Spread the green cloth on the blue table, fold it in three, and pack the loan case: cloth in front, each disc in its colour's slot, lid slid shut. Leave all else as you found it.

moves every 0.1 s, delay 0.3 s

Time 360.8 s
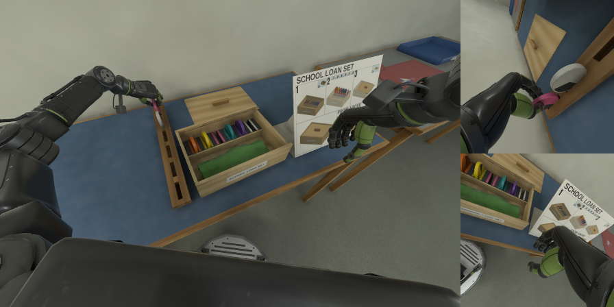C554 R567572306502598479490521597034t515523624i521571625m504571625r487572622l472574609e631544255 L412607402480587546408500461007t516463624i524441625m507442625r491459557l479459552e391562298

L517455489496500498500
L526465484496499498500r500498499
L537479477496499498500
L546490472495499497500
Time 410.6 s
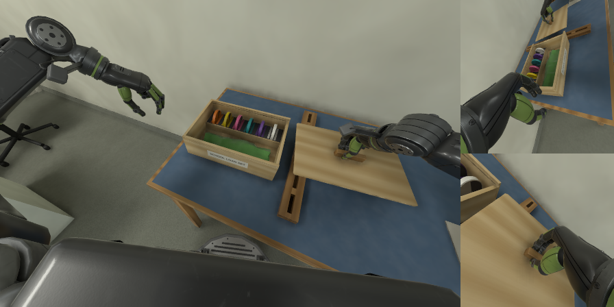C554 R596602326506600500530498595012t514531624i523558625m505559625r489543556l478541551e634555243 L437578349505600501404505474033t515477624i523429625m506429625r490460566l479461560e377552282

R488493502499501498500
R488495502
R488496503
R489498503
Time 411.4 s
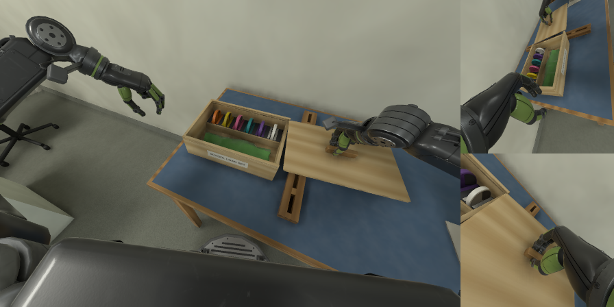C554 R587600329509600498531499595012t515531624i523558625m505559625r489543556l478541551e631558254 L438578349505600501404505474033t515477624i523429625m506429625r490460566l479461560e377552282

R501500504501503499500
R501499504501503499500
R500498502
R497498501
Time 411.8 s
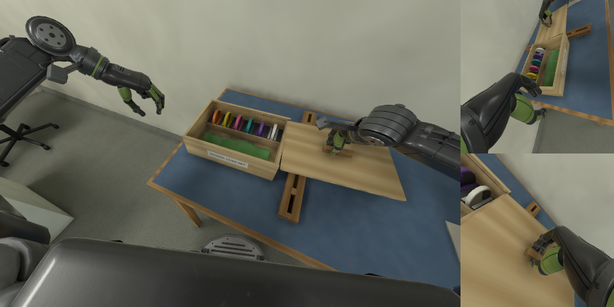C554 R587601331511599498534498594012t514531624i523558625m505559625r489543556l478541551e630559257 L438578349505600501404505474033t515477624i523429625m506429625r490460566l479461560e377552282

R493498501500501500500
R490498501
R490498501
R492498501
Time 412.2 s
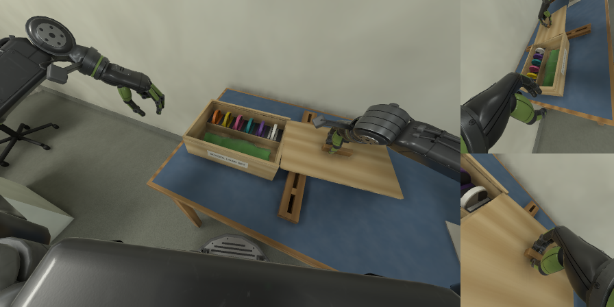C554 R585601332511599498536498593012t514531624i523558625m505559625r489543556l478541551e629559259 L437578349505600501404505474033t515477624i523429625m506429625r490460566l479461560e377552282

R495498500
hold
hold
hold
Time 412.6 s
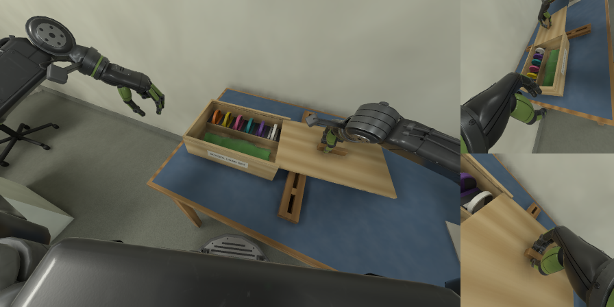C554 R582601333511599498536498593012t514531624i523558625m505559625r489543556l478541551e627560262 L438578349505600501404505474033t515477624i523429625m506429625r490460566l479461560e377552282

R497498499
R492498500500501501500e497499507
R488498500500501502500e495499510
R486497500500501502500e495499511
R487498500
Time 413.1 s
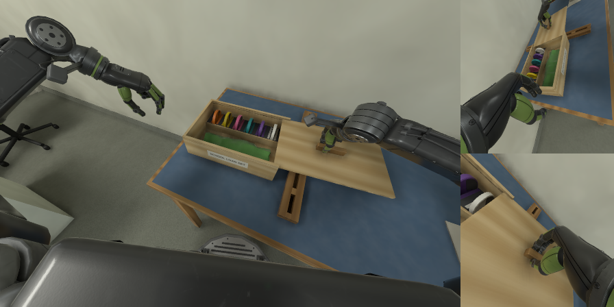C554 R581601333511599498536498593012t514531624i523558625m505559625r489543556l478541551e627560263 L438578349505600501404505474033t515477624i523429625m506429625r490460566l479461560e377552282

R490498500500501501500
R494498500
hold
hold
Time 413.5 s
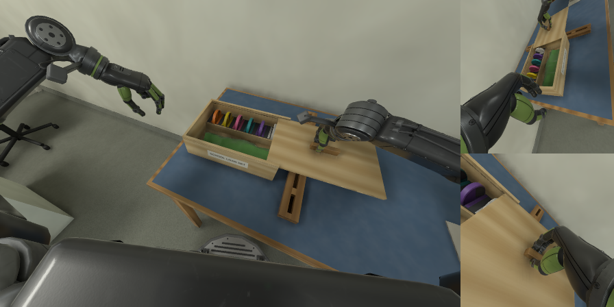C554 R575601333508600497538499593012t514531624i523558625m505559625r489543556l478541551e625560268 L438578349505600501404505474033t515477624i523429625m506429625r490460566l479461560e378552282

hold
R498498499
R494498501
R488498504
R481498507
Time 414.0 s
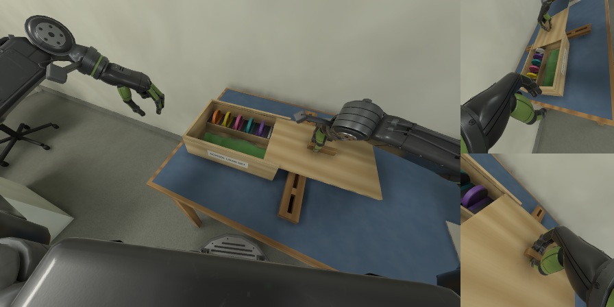C554 R574601333508600497538499592012t514531624i523558625m505559625r489543556l478541551e624560268 L438578349505600501404505474033t515477624i523429625m506429625r490460566l479461560e377552282

R473498509
R467497511
R463497513
R459498514
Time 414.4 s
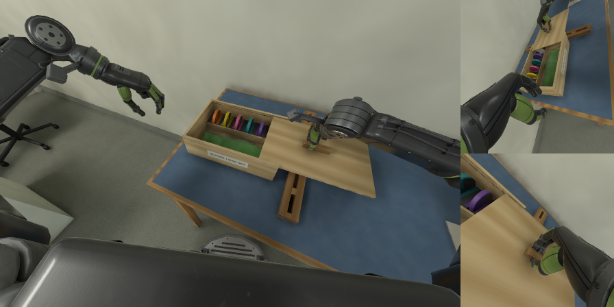C554 R566601337508600497538499592012t515531624i523558625m505559625r489543556l478541551e619562276 L437578349505600501404505474033t515477624i523429625m506429625r490460566l479461560e377552282

R456498515
R455498515
R454498515
R454498515
